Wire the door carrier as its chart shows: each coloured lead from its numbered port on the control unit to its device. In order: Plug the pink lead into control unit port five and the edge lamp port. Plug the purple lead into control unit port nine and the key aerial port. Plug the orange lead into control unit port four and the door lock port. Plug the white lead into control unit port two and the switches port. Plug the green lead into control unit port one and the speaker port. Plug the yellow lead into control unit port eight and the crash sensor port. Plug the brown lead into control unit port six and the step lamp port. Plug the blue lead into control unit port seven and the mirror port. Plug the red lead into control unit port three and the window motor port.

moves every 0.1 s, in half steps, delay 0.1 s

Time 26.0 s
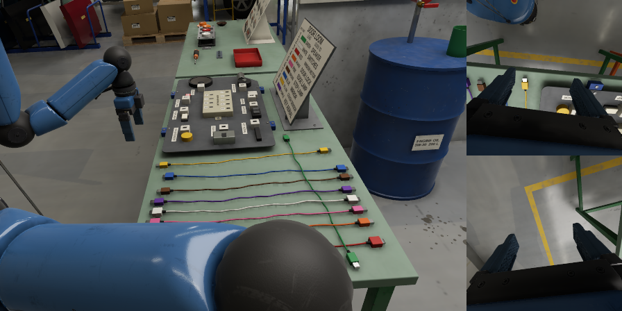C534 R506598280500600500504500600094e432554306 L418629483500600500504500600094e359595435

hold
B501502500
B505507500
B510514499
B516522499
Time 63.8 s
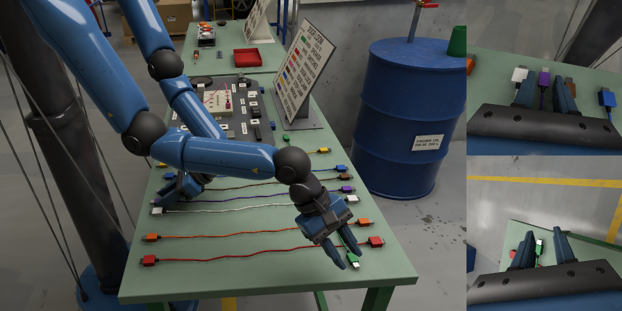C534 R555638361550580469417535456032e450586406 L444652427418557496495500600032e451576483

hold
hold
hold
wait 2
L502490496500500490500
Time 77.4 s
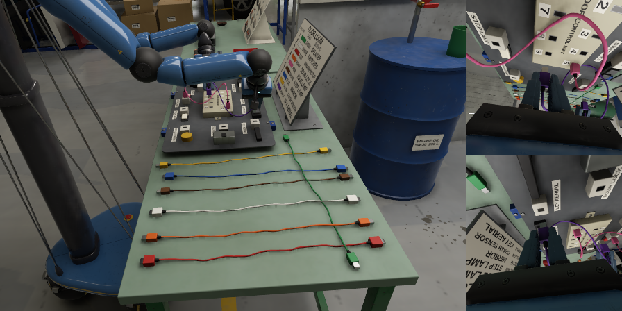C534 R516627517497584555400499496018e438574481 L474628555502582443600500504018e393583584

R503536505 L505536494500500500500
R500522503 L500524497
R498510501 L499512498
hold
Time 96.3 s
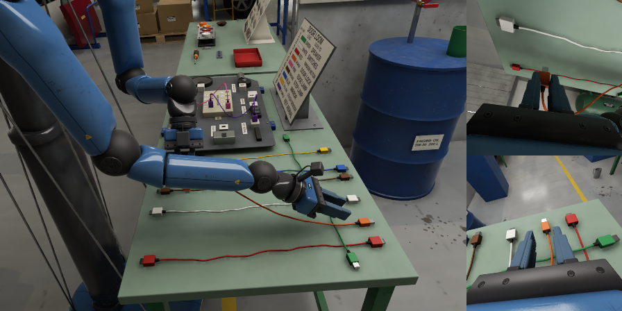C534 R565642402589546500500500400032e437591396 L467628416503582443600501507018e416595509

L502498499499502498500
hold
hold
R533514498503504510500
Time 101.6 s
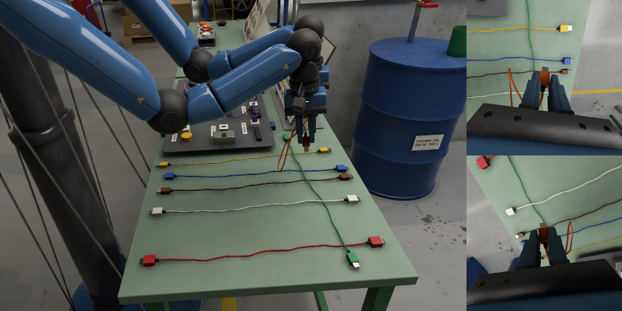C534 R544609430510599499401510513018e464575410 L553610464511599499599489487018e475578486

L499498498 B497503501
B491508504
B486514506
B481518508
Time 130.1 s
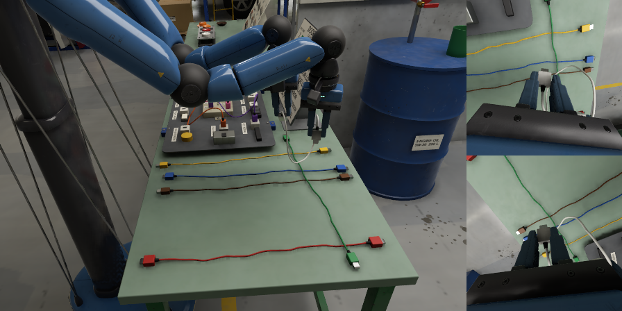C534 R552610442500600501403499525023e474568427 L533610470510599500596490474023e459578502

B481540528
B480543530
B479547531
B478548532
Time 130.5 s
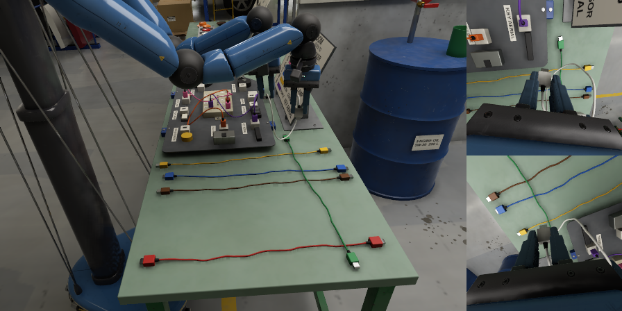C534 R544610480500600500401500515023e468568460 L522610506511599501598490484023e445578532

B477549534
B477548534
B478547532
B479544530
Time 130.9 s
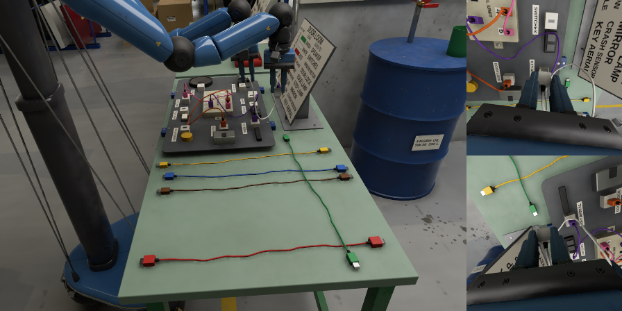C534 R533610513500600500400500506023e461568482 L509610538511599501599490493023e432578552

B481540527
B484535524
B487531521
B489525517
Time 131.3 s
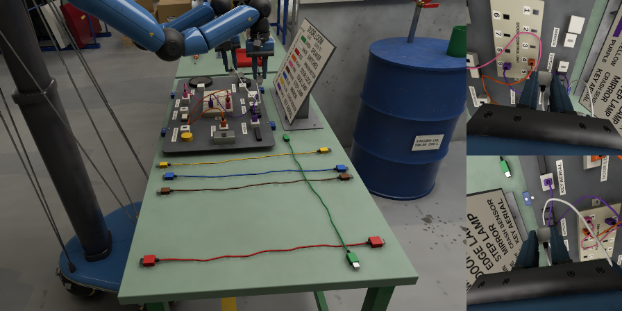C534 R521609542500600500400500498023e451568506 L495609564511599502599489501023e416578574

B492518512
B495510508
hold
hold
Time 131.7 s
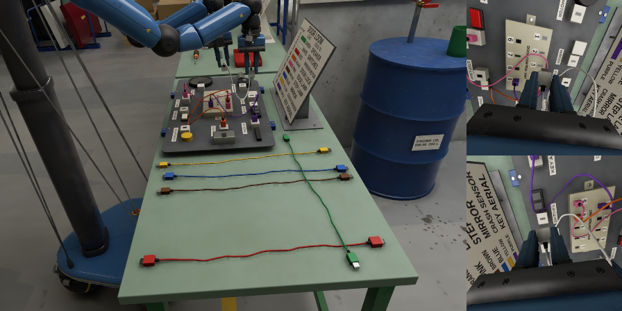C534 R515609553500600500400500495023e446568517 L489609575511599502599489504023e409578583

hold
hold
hold
hold
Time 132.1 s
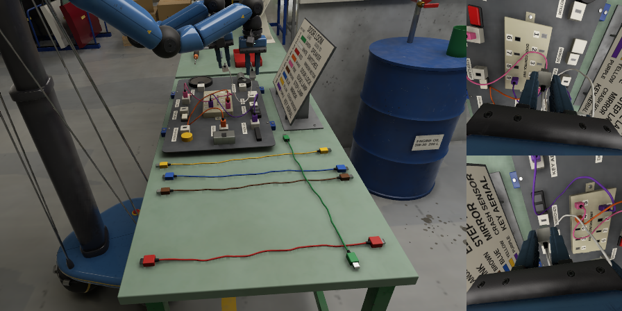C534 R516610552500600500400500495023e446568517 L490610574510599503599490504023e409578583

hold
hold
hold
hold
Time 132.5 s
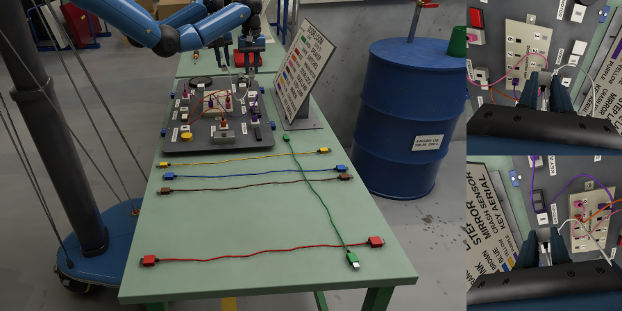C534 R516610553500600500400500495023e446568517 L489609575510599503599489504023e409578583

hold
R498522501520498503500 L498522511480504507500
R497544500538494505500 L499544523462508512500
R500546497545496505500 L499546526455506512500
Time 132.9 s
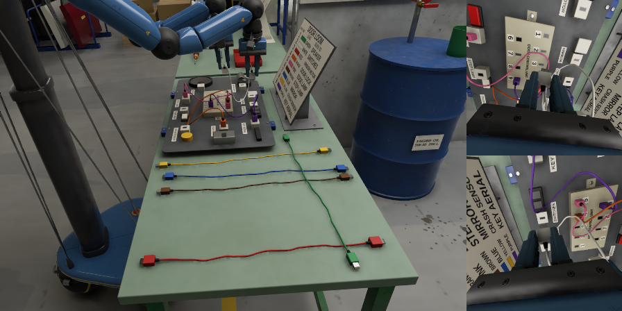C534 R516613552498599510400499493023e446569515 L489613576507600493600494503023e409578585

R503536498545500505500 L497538524453504509500
R502528496546502502500 L499526523452500505500
R502522496544504500500 L499518523454498501500
R502522499536506499500 L499520520463496499500
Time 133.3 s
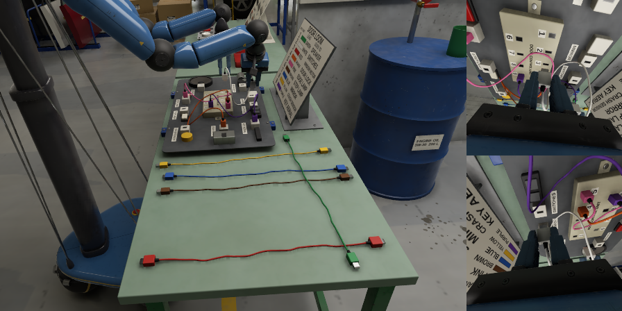C534 R516621552496590543400499493023e443575505 L489621581500591458600500502023e410577596

R503528505526506499500 L501528512472496498500
R504544512514504500500 L504544499484498499500
R504554517 L509556491
R503548515 L507548490
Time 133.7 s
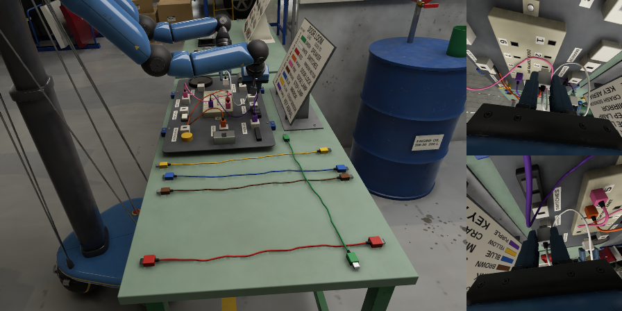C534 R517629554497582558400500496023e441577501 L490629582502582442600500504023e410576601

R501532509 L504534492
R500516503 L501520487
R498508501 L499508481
L498502480
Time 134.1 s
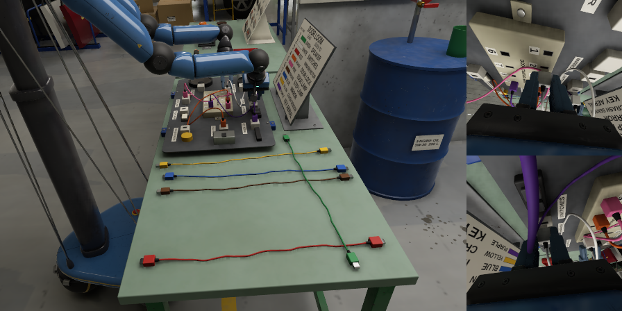C534 R518636555497582557400500496023e442576502 L491636580502582443600500504023e412575600

L500500483
L500500500
L499498516
L499498516
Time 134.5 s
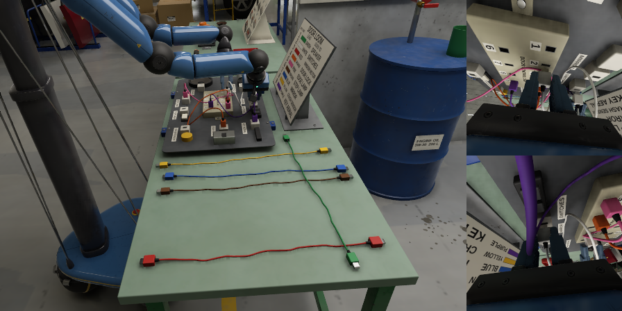C534 R517636555498582557400500496023e442576502 L490636578502582443600500504023e411575599

L500500507
hold
L500498500
hold
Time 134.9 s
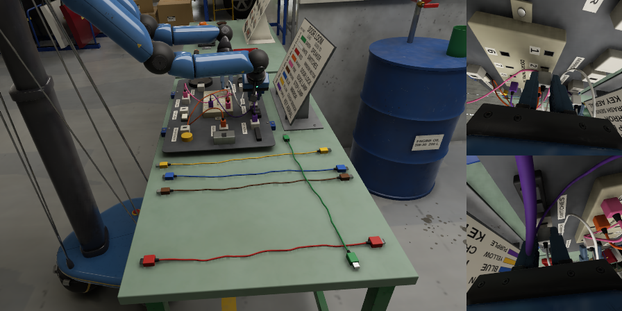C534 R517636556498582557400500496023e442576502 L491636580502582443600500504023e412575600

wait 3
R498498501 L498498501
hold
L498500501
hold
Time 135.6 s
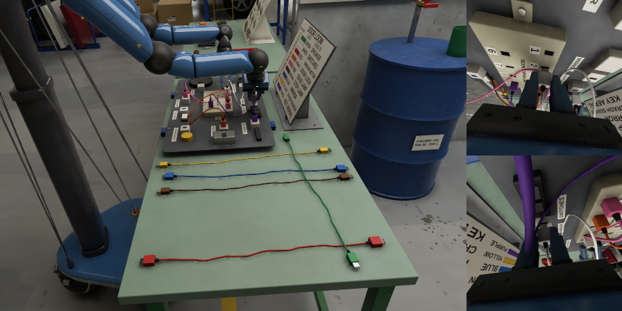C534 R517636556498582557400500496023e442576502 L490636580502582443600500504023e411575600

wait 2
R498500501 L498498501500498500500
R498502501
R498506501 L499502498
R500508500 L499508498
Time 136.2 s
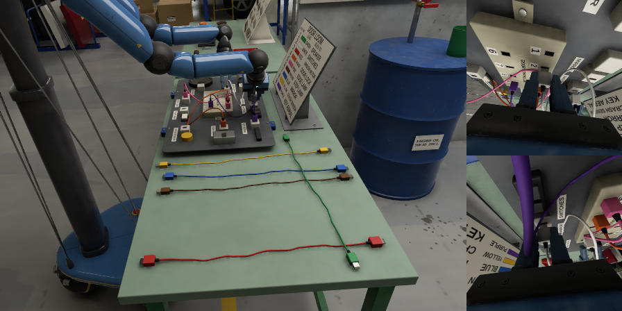C534 R517636556498582557400500496023e442576502 L490636580503582443600500505023e411576600

R500508500 L500510500
R499510498 L500510500
hold
L500508500
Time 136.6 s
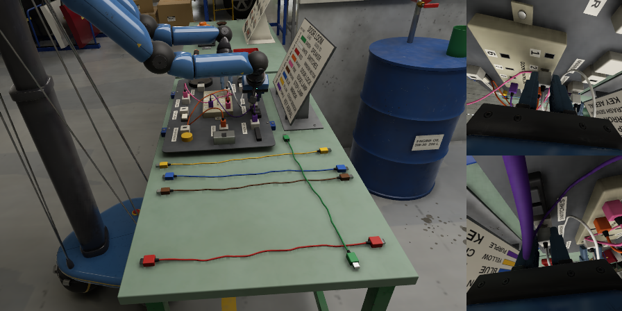C534 R517637556498582558400500496023e443575502 L490637580503582442600500505023e412575600

hold
hold
R499514498 L500514500
R499520498 L500520500502500499500
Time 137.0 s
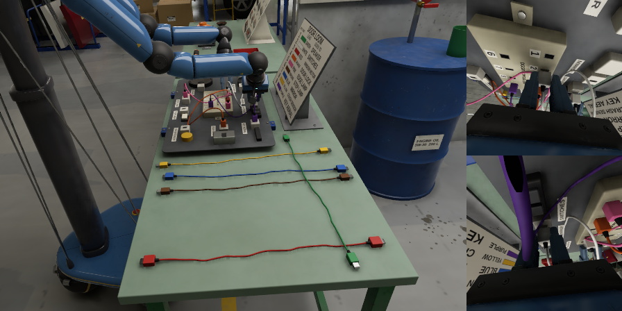C534 R517638556498581558400500496023e443575502 L490638580503582442600500505023e412575601

R499522498 L500524500
R499526498 L500526500
hold
R500516500497498502500 L500516500
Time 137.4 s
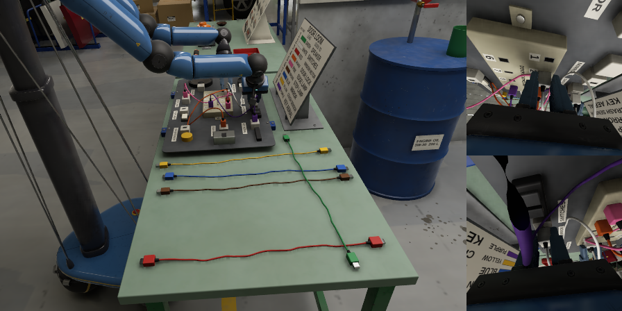C534 R517639556499581559400501496023e443575502 L490639580504581442600499505023e412575601

R499504498 L500506500
R499494498 L500496500
R499492498 L500494500
hold
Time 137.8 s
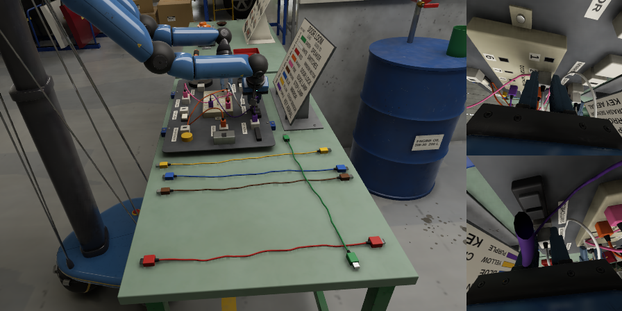C534 R517639556498581558400500496023e443576502 L490639580503581442600500505023e411576600

hold
R496496498 L497496500500500500500
hold
hold
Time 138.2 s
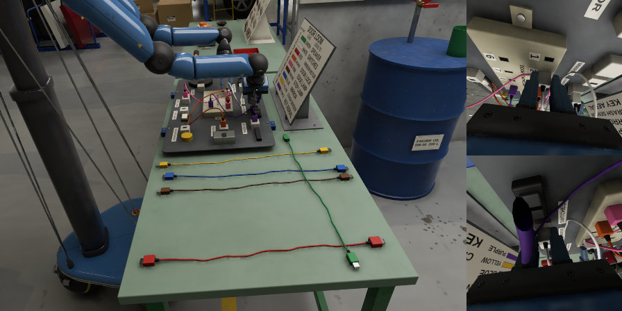C534 R517639556498582557400500496023e442576502 L490639580503582443600500505023e411576600

hold
R497496500501500502514 L497496500500500500514
hold
hold
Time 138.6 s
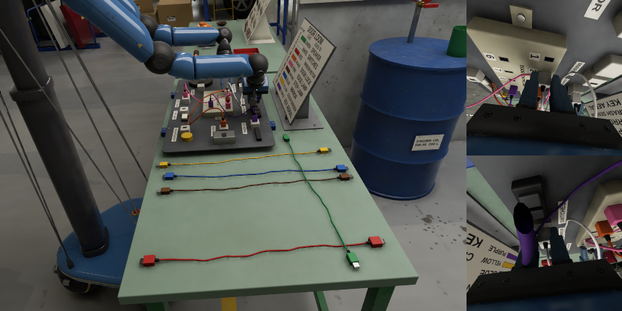C534 R517639556497582558400500496024e442575502 L490639580503582443600500504023e411576600

hold
L497500500
hold
R501492494497500500500 L500494503
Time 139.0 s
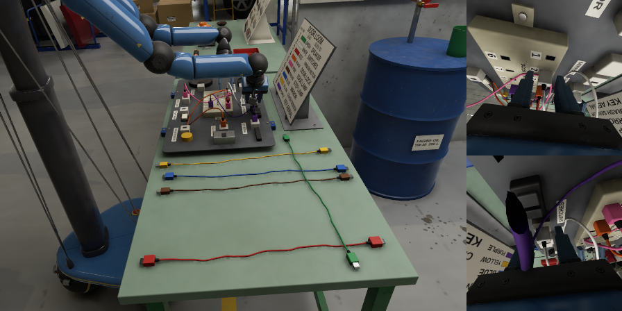C534 R517639556497582558400500496037e443575502 L490638580503582443600500504037e411576600

R501468484494498499500 L502470513504500499500
R501452480490496500500 L500452517512502499500
R497452482483496500500 L497454507518504502500
R496458491476494500500 L498462494527506503500
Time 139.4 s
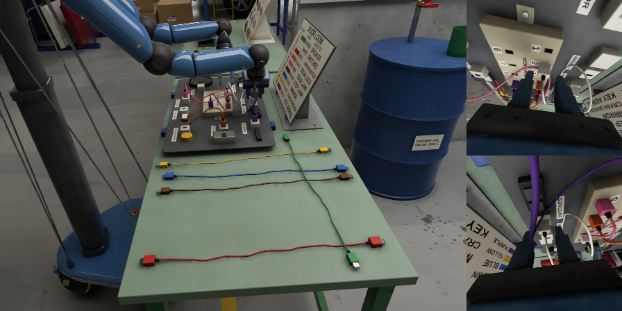C534 R517631553497585553400500494037e442576502 L490631583502585448600500504037e410576600

R496462498467494502500 L503464483537506501500
R500462500461496501500 L505462477543502499500
R502456499457500498500 L506456474545498495500
R500448500456502497500 L503448473543496492500
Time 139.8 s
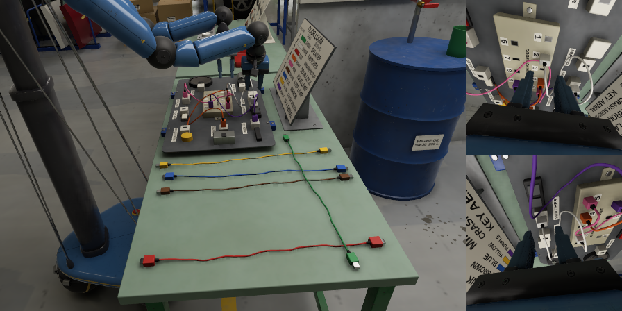C534 R517623552495596529400498491037e444573507 L491623579501597474600499501037e411576593

R498440501457506494500 L500438473541492488500
R500444500465506493500 L498442477535492487500
R500468500482504496500 L498470487520496493500
L499494496
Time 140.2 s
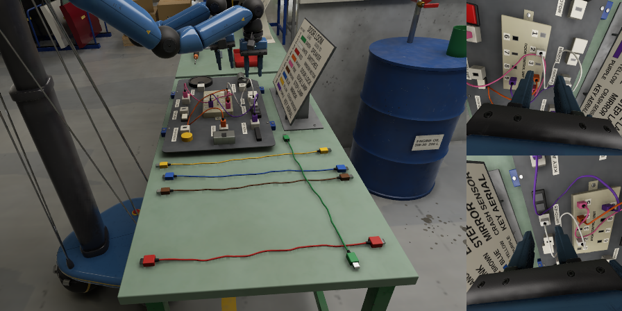C534 R517611552501600501400501496037e446568517 L491611573510599503599489505037e410577582

R500502500498500501500
hold
hold
R498498501
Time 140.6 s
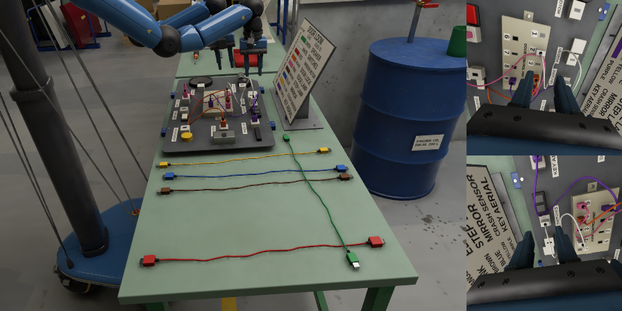C534 R517611552500600500400500496037e446567517 L491611573510599504599490505037e410577582

B501496498
B504488495
B507478491
B510469487
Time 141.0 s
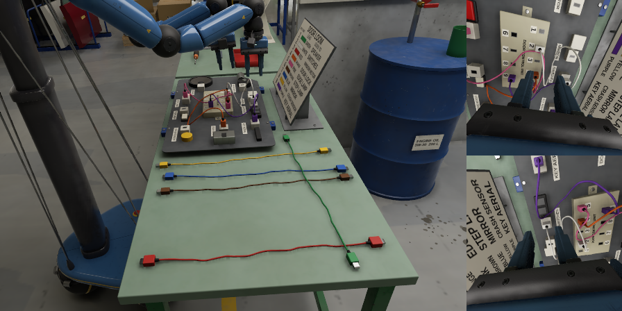C534 R518610548501600499400501497037e448567514 L493610570510599503599489503037e412577580

L507502490 B512460483
B515452479
B516446477
B518442475
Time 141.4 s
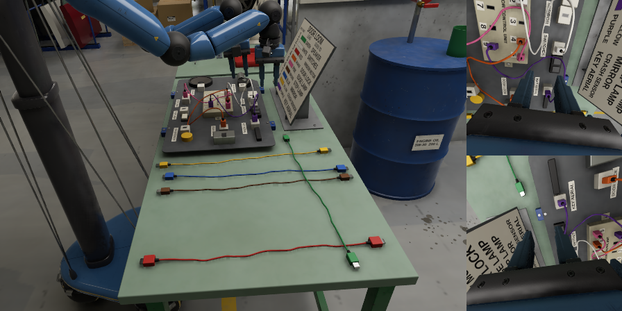C534 R533611517500600500400500504037e460567487 L509611540510599502599490497037e428577555

B518439474
B519438473
B518437473
B518439474
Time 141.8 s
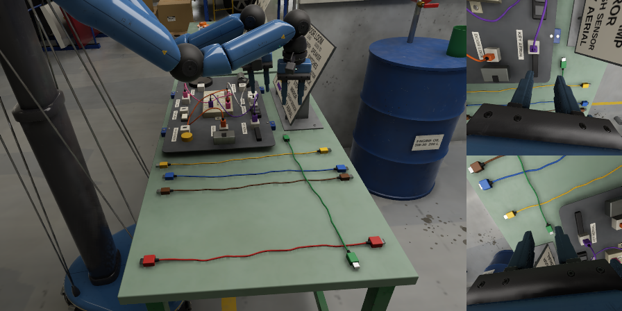C534 R545611483500600500401500511037e469567463 L523611508510599502599490490037e442577533

B517442475
B516448477
B514454480
B513461483
